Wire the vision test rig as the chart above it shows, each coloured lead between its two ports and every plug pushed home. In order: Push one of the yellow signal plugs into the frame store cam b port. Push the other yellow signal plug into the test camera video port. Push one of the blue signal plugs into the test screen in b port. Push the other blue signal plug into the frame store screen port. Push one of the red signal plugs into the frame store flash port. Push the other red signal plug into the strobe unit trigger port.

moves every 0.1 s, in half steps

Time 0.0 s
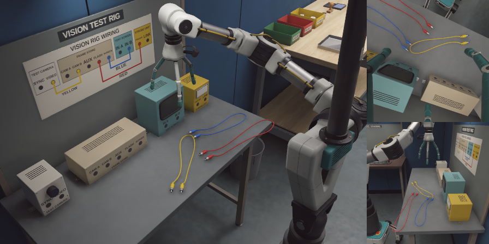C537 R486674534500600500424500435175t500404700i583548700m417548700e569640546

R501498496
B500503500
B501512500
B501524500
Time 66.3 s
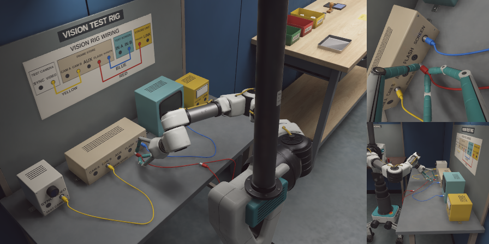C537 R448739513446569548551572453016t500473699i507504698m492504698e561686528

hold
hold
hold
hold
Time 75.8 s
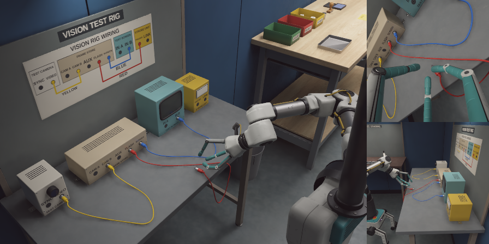C537 R514733500436570532562572469025t500474699i513508700m486508699e640680513

R546538506500484502500
R522522500500492500500
R509508498500496500500
hold
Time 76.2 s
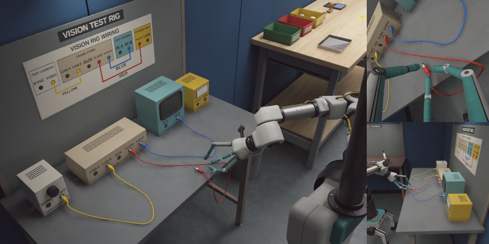C537 R519738500433569528564572474025t500474699i513508700m486508699e651680509

R500498498
hold
R498500498500502500500
R493502495500512500500e480500507
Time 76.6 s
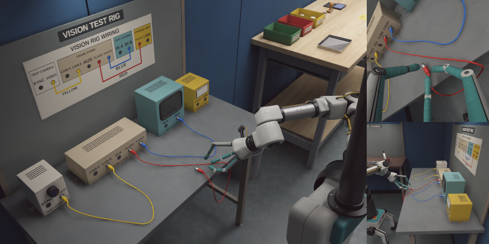C537 R520738501434569528564572473025t500474699i513508700m486508699e651680509

R484506489500524500500
R474510485500538500500
R468514484500548498500
R464514483500552500500
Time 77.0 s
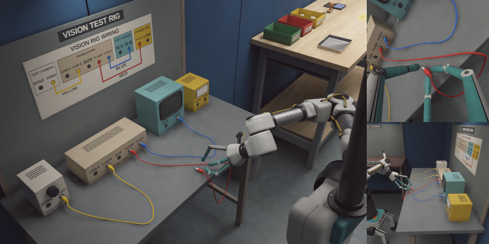C537 R516740500442570542556572459025t500474699i513508700m486508699e638684513

R464516483502552500500
R472522487502542500500
R481528490502530500500
R493528495e467518494
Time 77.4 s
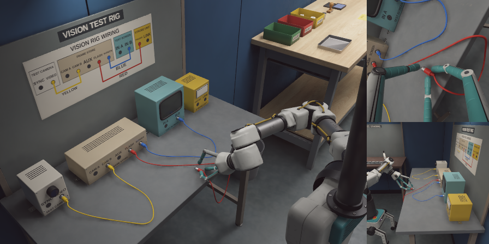C537 R512744499453570554546572447025t500474699i513508700m486508699e617692514

R498520498
R498510498500502500500
hold
Rm500501501
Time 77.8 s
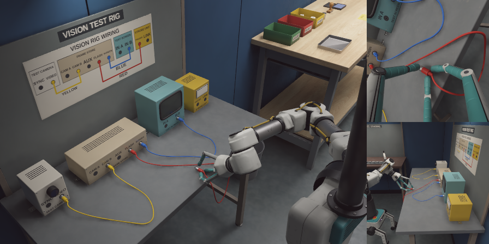C537 R512747499454569556544572446024t500474699i513506699m487507699e615693513

Ri500503500
R500500498i500505501m499503502
Ri500506501m499504502
Ri500507501m498505502
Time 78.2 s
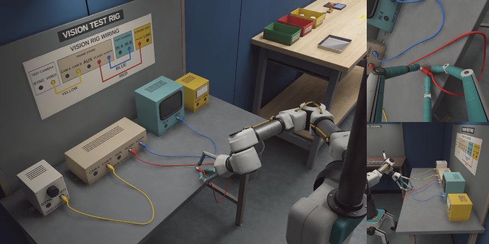C537 R512747499454569556544572446024t500474699i513508699m487507700e615693513

Ri501507502m498506502
Ri485495496m514494496
Ri477489490m524488490
Ri481490492m520490491
Ri483496493m518496493
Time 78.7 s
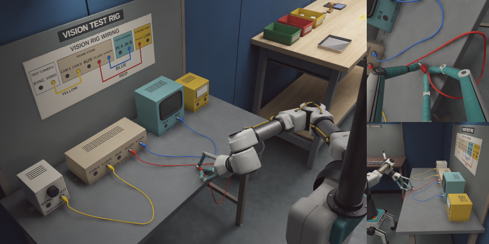C537 R512747499454570555544572446015t500474699i508501697m493500698e615693513

Ri482501494m517500494
hold
hold
hold
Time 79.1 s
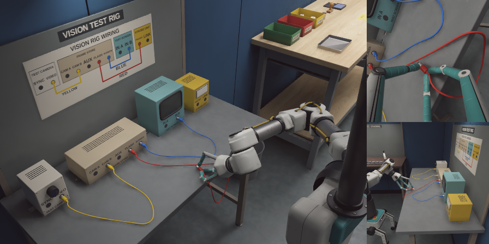C537 R512747499454570555544572446015t500474699i507503697m492502698e615693513

hold
hold
hold
hold
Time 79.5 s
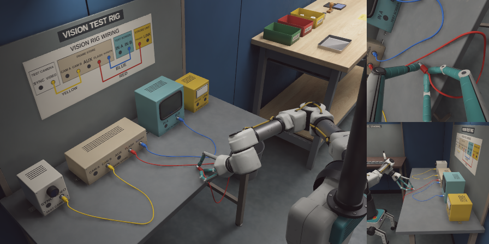C537 R512747499454570555544572446015t500474699i507503697m492502698e615693513

R501480504
R503458515
R509434540
R512426565500498500500
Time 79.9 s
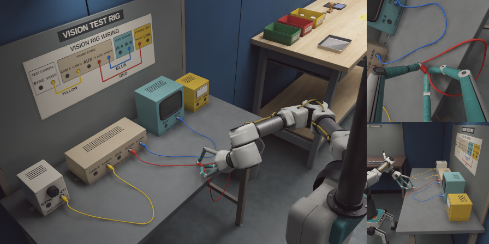C537 R512742502454569555544572446015t500474699i507503697m492502698e617690514

R520440599500496500500
R526464623500494500500
R529484638500494500500e610466490
R531490642502492500500
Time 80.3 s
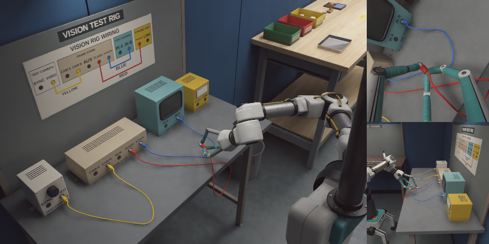C537 R516734522453570554546571447015t500474699i507503697m492502698e634683514

R529492642502492500500
R531494642502492500500
R530494644500494502500
R530494644500494502500
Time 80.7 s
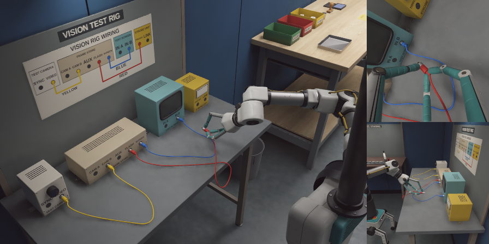C537 R522733548451570552548572450015t500474699i507503697m492502698e646680511

R529494642500494500500
R529494642502492500500
R529494642502492500500e500498500
R527496641502494502500
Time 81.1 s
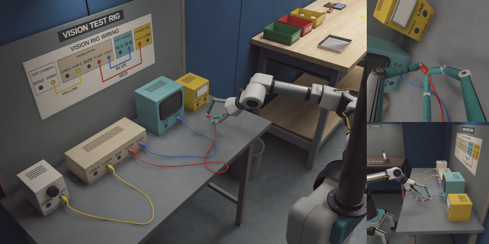C537 R527733574449570549551571451015t500474699i507503697m492502698e649679510

R509510628502496502500
R490528610502496500500
R474536576
R471532547
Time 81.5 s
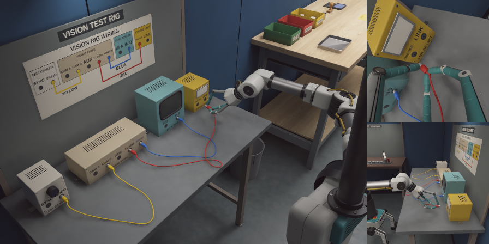C537 R526737595447570547552571453015t500474699i507503697m492502698e641682512

R478518518
hold
hold
hold
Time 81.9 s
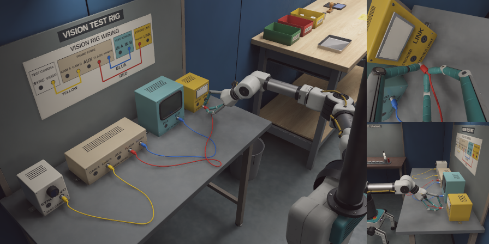C537 R524740598447570548552572453015t500474699i507503697m492502698e637684513

hold
hold
R493496505498498498500
R484494511497496495500
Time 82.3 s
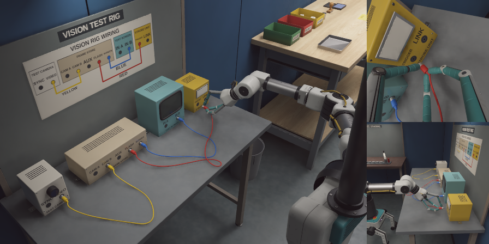C537 R524740598447570548552571453015t500474699i507503697m492502698e636684513

R477494516495494495500
R477494516
R483494513498500498500
R486492510
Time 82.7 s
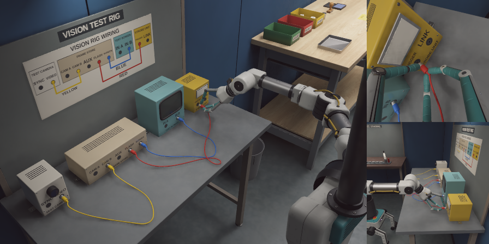C537 R520740601448573545555569452015t500474699i507503697m492502698e629684514

R487492506500504500500
R489490504502506500500
R491492502
hold
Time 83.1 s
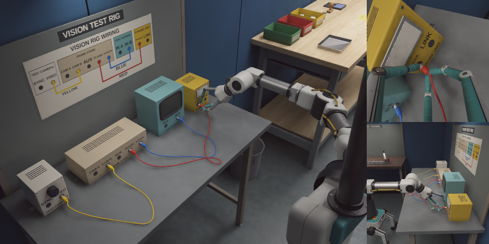C537 R519739602449573546554569451017t500474699i507506697m492505698e627683515

hold
R496496499500500500500
hold
hold
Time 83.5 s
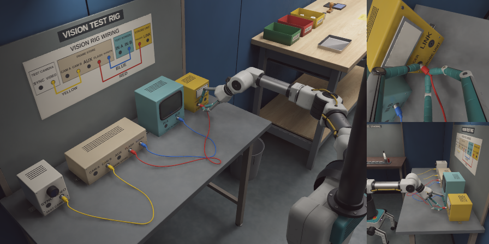C537 R519739602449573546554568451017t500474699i507506698m492506698e627683515

R489496502
R485494505
R482492509
R482490511
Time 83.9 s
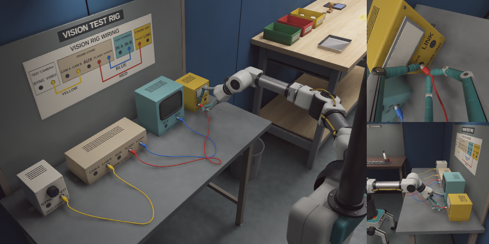C537 R517739603450573546554568451021t500474699i507509698m492509698e625683515

R481490513i483492493m518491493
R479490512i484490493m518488493
hold
R489494504i483492493m518490493
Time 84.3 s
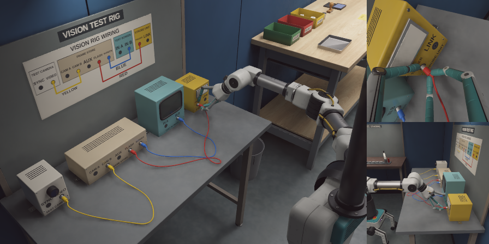C537 R516738604450574545555568451021t500474699i507510697m491510698e622683515

R496500497t500498501i483492494
R504506491
R506506489t500499500
Ri483495494m518494493
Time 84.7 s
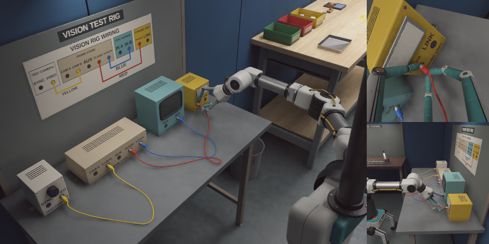C537 R517739603449573546554569451018t500473700i507506697m492506698e625683515

Ri483498495m518497494
hold
Rm517498494
R499500496i507504500m495503500
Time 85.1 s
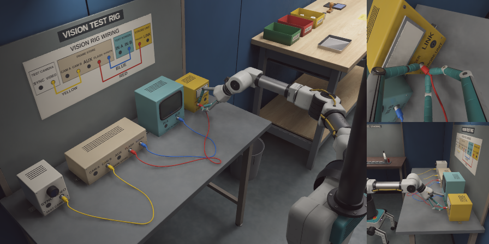C537 R517739603449573546554569451018t500473699i507506698m492506698e625684515

Ri512507499m492505500
Ri512507498m489506499
Rt500501500i507503500m495503500
Ri498498502m501499501
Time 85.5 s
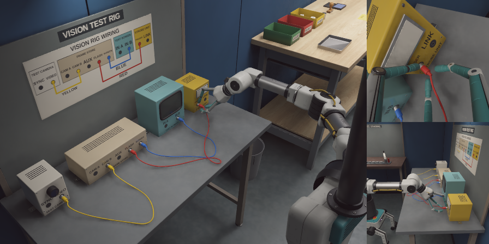C537 R517740603449573546554569451034t500473699i519513697m483511698e625684515

Ri495496503m504497502
Ri495496502
hold
Rm501499500
hold
Ri500499500
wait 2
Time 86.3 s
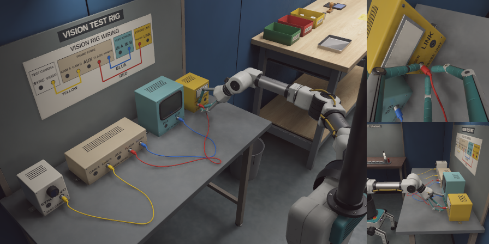C537 R517740603449573546554569451025t500474699i514508699m487508699e625684515

R508480489t500499500i510506500m490505500
R518462481t500495500i514508500m486508500
R532434469498500498500
R540416459496500497500i505503500
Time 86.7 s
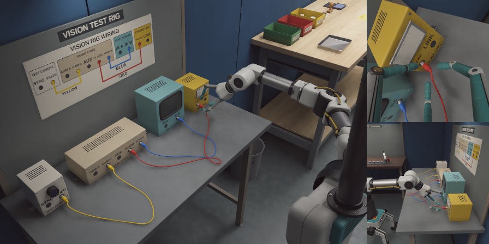C537 R521733600450573546554568451049t500469699i527515699m474515699e630681515

R548402452493500493500
R552400449490500490500
R552400449488500488500e533450496
R550408452488500488500
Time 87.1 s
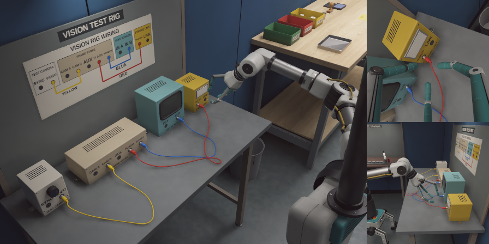C537 R529718592453577543557563448050t500469699i527515699m473516699e638673514

R540424461490500490500
R530444469493498493500
R515468483
R506484491498500498500
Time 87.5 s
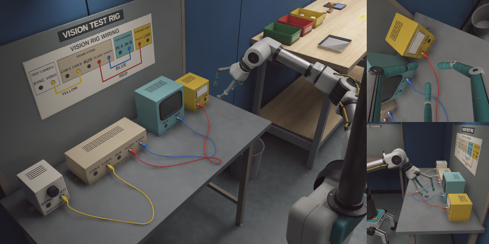C537 R535707587456581539560558446050t500469699i527515699m473516699e641668513

R501494496498500498500
hold
hold
hold
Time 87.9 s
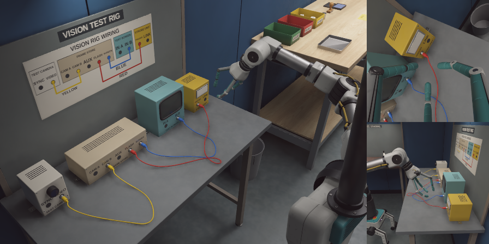C537 R536707587457582538561557445050t500469699i527515699m473516699e641668513

hold
hold
hold
hold
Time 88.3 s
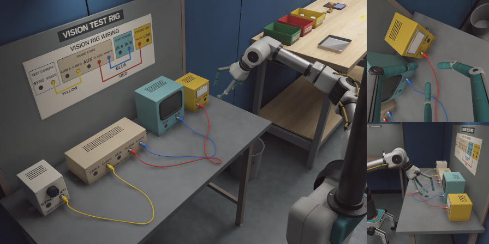C537 R536707587457582538561557445050t500469699i527515699m473516699e641668513

hold
hold
hold
hold
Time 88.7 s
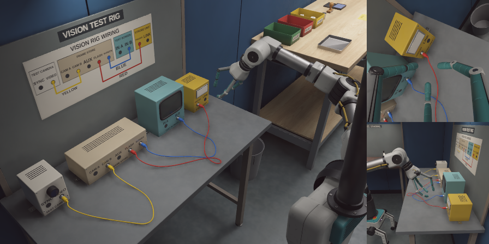C537 R536707587457582538561557445050t500469699i527515699m473516699e641668513

done
